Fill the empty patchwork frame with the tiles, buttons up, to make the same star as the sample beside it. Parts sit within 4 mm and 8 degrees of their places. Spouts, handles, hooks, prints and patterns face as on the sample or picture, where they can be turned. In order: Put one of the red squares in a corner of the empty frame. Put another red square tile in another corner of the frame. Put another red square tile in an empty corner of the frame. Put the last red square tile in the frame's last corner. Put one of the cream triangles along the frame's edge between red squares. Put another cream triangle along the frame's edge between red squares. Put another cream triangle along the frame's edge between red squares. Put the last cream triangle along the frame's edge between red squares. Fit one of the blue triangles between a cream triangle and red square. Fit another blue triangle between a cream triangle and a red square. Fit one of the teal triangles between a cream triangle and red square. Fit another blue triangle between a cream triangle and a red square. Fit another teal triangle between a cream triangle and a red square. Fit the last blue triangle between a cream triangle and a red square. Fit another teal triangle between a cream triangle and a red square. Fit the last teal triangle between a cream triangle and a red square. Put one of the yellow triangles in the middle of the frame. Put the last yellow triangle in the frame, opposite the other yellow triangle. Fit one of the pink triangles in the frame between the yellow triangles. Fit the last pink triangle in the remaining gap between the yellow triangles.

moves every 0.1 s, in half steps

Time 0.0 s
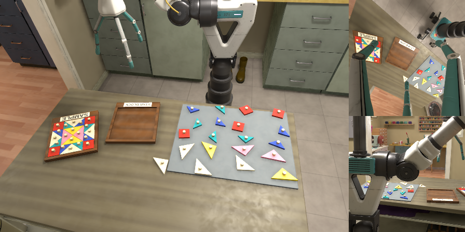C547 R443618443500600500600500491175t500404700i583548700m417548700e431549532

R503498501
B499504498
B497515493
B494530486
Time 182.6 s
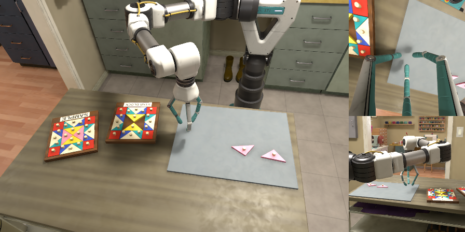C547 R501672400500600501592501462037t500475699i522513699m478513700e459603477

R639498448497498499500e560488408
R639496448498498501500
R637496449
R637498449500496500500
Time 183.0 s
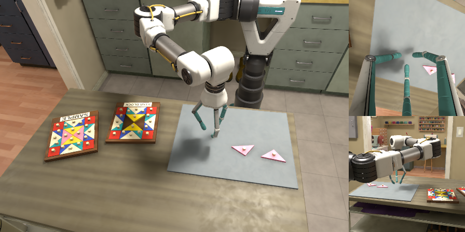C547 R522672391500600500593501463037t500475699i522513699m478513700e470601462

R637498449
R639498448
R639498448
R639498448497498499500
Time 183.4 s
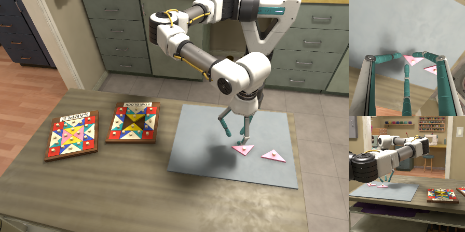C547 R544672382500600501593501464037t500475699i522513699m478513700e485601447

R633502450
R624512455497496499500
R608522462
R587528469
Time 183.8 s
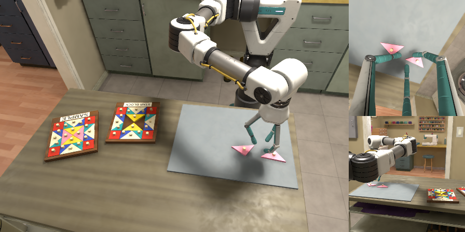C547 R564674374500600500594500466037t500475699i522513699m478513700e502602437

R564526477
R542522486
R525516492
hold
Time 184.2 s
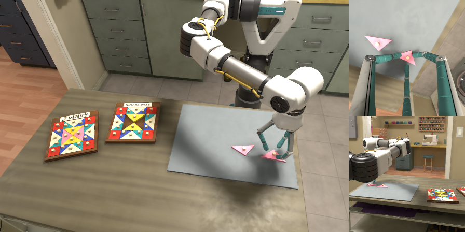C547 R573678371500600500594500466037t500475699i522513699m478513700e509604433

R506502500500498500500
hold
hold
hold
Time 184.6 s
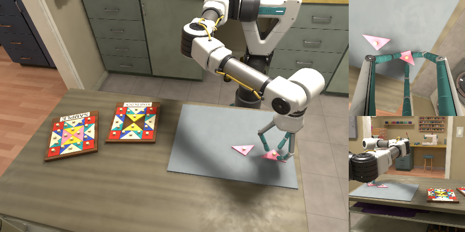C547 R573679371500600500594500467037t500475699i522513699m478513700e510604433

R503508501t500502501i499499501m503498500
R503518501t500507501i494496501m508495500
R503522501t500512500i490494500m511494499
R503518501t500512500i489494500m510494500
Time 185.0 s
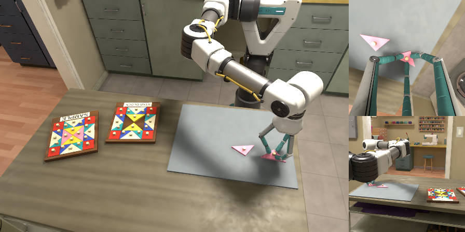C547 R573682370500600500594500467017t500485700i514508700m488507699e510606433

Rt500506500i495497500m505497500
Rt500501500i499500500m501500500
Rt500505498i494497497m506497497
Rt500510496i489494495m511494495
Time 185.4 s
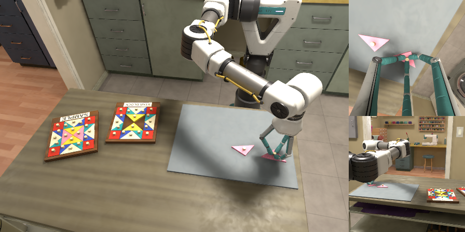C547 R573683370500600500594500467008t500490699i510506699m491505699e510606433

Ri489494496
Rt500507498
hold
hold
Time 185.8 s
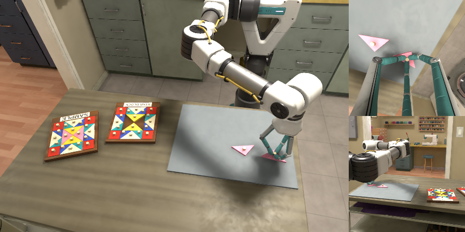C547 R573683370500600500594500467007t500491699i509506699m492505699e510606433

R503486501
R501474502
R497460503500492500500
R487456506500484500500
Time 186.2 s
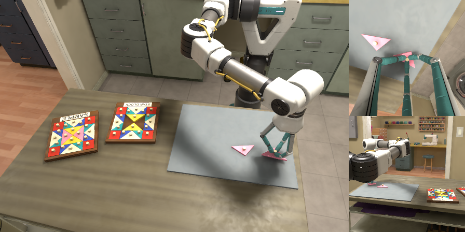C547 R573679371500600500595500468007t500491699i509506699m492505699e510605433

R469458514500470500500e473476513
R446464522500458500500
R418472533500452500500
R394480541500448500500
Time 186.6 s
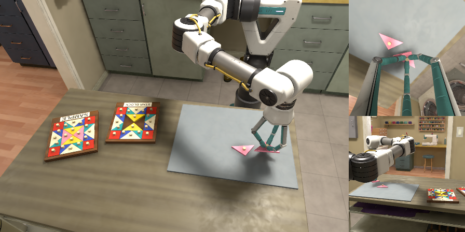C547 R563673374500600500600500490007t500491699i509506699m492505699e502601437

R377488547500448500500
R368494552501448502500
R366496553501448502500
R364496553501448502500
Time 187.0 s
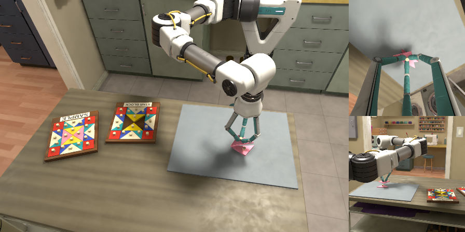C547 R542673382500600500598500519007t500491699i509506699m492505699e485601447

R363498551502446499500
R363498551502446499500
R364498553503446501500
R364498553501448502500
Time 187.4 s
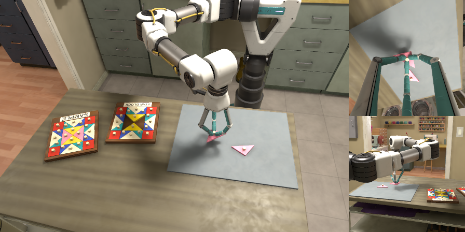C547 R519673390501600500588499547007t500491699i509506699m492505699e470603461

R364498553501448502500e430510595
R362498554500448500500m510496497e435510597
R362496554501448502500e443510595
R362496554501446502500e450510592
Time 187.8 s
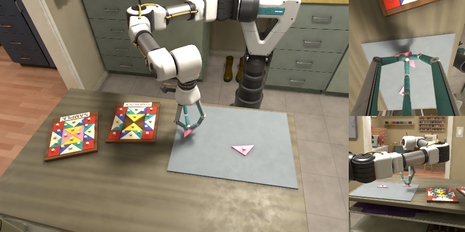C547 R497673399500600500571500571007t500491699i509506699m492505699e459605477

R364496553501446502500e457510588
R363496551501446502500e463510586
R363498551500448500500e468512582
R363498551500448500500
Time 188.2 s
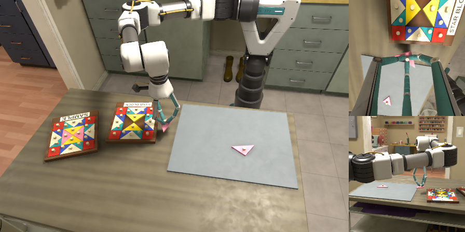C547 R474673407500600500547500588007t500491699i509506699m492505699e453606491

R373502550501448502500
R385508546501446502500
R405510538501448502500
R425512529501452502500
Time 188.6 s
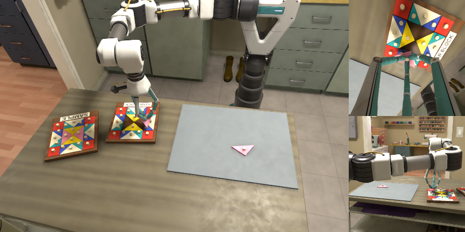C547 R455674414500600500520500598007t500491699i509506699m492505699e449608502

R450510521501462502500
R469508514500474500500
R486504509500486500500
hold
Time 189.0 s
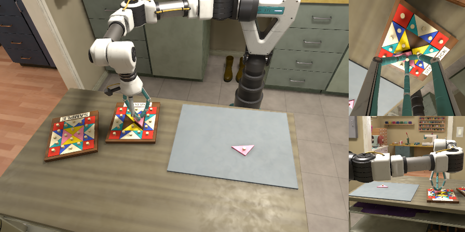C547 R450676416500600500506500600007t500491699i509506699m492505699e449609505

R501498502
hold
R503496501
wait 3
R504496501
hold
hold
R503504501500498500500
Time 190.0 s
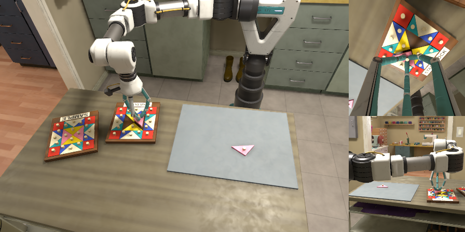C547 R450676416500600500505500600007t500491699i509506699m492505699e449609505

R503514501
R503522501
R503522501
R503518501
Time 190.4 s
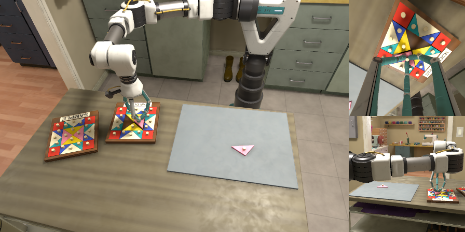C547 R450679416500600500504500600007t500491699i509506699m492505699e449610505

R504514501
R504508501
R504506501
hold
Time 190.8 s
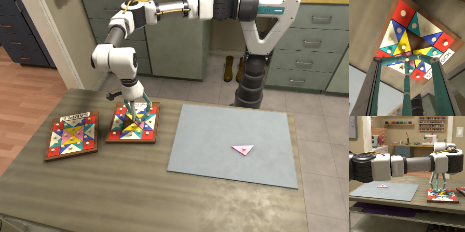C547 R450681416500600500504500600007t500491699i509506699m492505699e449611505

hold
hold
Rt500506498m511495496
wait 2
Rt500503499i495497498m505498498
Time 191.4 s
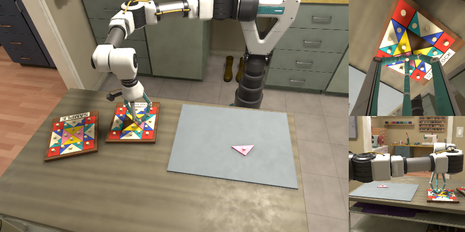C547 R450682415500600500504500600007t500491699i509506699m492505699e449611505

Rt500501500i499500500m499500500
Rt500499500i501501500
Rt500498500i501501500m499501500
Rt500498500i502501500m499501500
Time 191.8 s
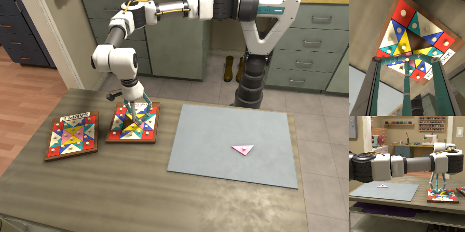C547 R450682416500600500504500600011t500489699i511507699m490506699e449611505

Rt500497500i502501500m498501500
Rt500497500m497501500
Rm498501500
R503490501t500495500i504502500m495503500
R503480501t500490500i509505500m491505500
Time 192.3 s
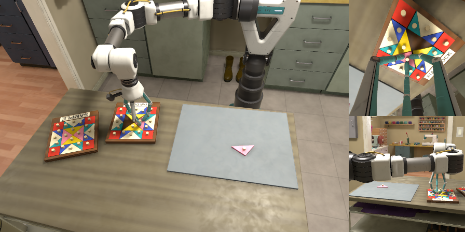C547 R450681416500600500504500600019t500484699i514508699m487508699e449611505

R506468500t500490500m492505500
R512460498m495503500
R525458494
R546462485
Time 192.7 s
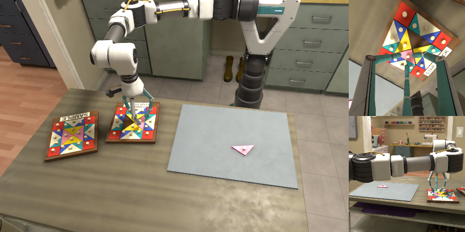C547 R451676415500600500504500600038t500475699i521513699m479513699e449610504

R572470474e508486468
R598478466e512486454
R617484457e517488442
R628492454e520492434
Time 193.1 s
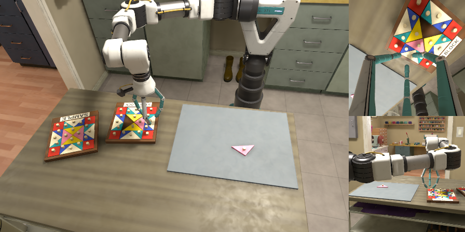C547 R464673410500600500504500600038t500474699i521513699m478513699e451607497

R636494451e526488426
R639496450
R639496450
R639498450
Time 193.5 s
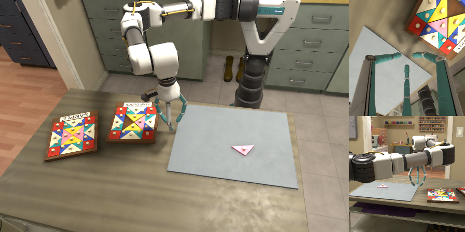C547 R486672401500600501504500600038t500474699i521513699m478513699e455605484

R641498449
R641498449
R641498449
R640498452
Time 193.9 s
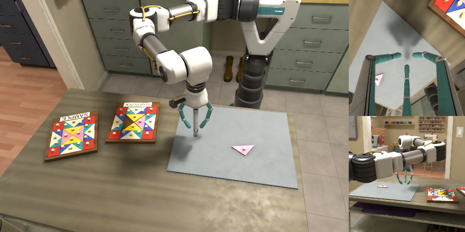C547 R508672393500600501504499600038t500474699i521513699m478513699e464604469

R639498450e570492414
R639496450
R634502452
R625512457
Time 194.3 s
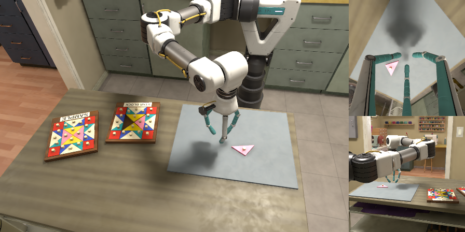C547 R530672384500600501504499600038t500474699i521513699m478513699e477603454

R608522462
R589526469
R566526478
R544522487
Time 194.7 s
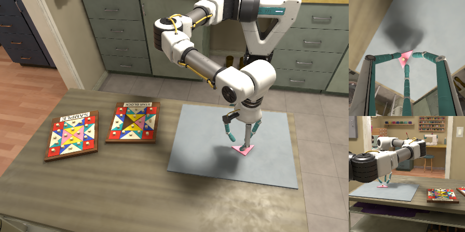C547 R545676378500600501504499600038t500474699i521513699m478513699e487605445

R527516493
hold
hold
hold
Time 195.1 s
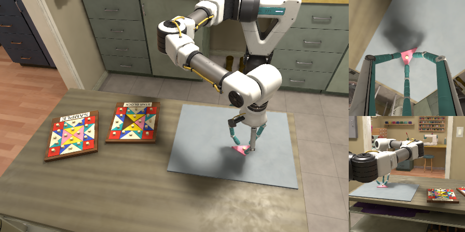C547 R549679377500600500504499600038t500474699i521513699m478513699e489606443

R503498501
hold
hold
hold
R501498502
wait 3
R503510501t500502500i498498500m502499500
R503518503t500508500i493496500m507496500
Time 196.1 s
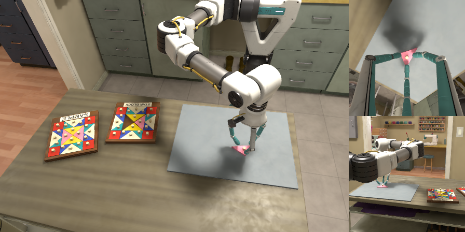C547 R548679377500600500504500600037t500475699i521512699m479513699e489606443

R501524504t500511500i490494500m510494500
R501518504t500511500i490494500m510494500
R503512501t500502499i497498499m503498499
R503504501t500506498i492495497m508495497
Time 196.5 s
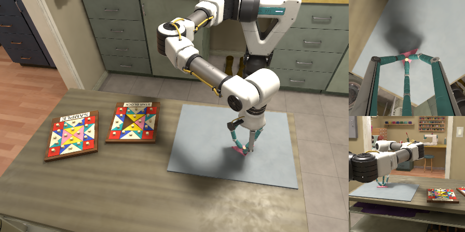C547 R548682377500600501504499600012t500487699i510506699m490506699e489608443

Rt500503500i498499500m502499500
Rt500502500i497498500m503498500
Rt500505498i492495497m508495497
hold
Rt500507498i491495497m509495497
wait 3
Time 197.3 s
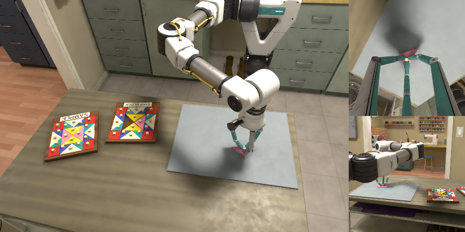C547 R548683377500600500504500600007t500489698i508505699m492505699e489608443

R503486501
R503474501
R497460503498494501500
R490454508498484501500
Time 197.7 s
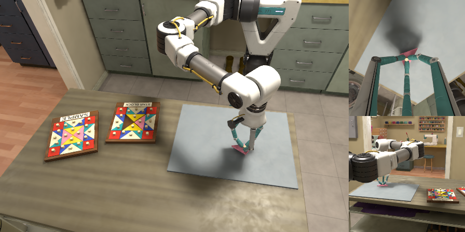C547 R548679377500600500503500600007t500489698i508505699m492505699e489607444

R469458514500474500500
R446464520500464500500
R417472529500458500500
R395480539500454500500
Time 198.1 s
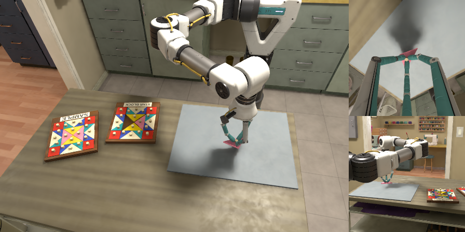C547 R538674381500600500483500599007t500489698i508505699m492505699e483604448

R378488545500454500500e419498575
R369494550502454499500
R365496551503454501500
R363496551503456501500
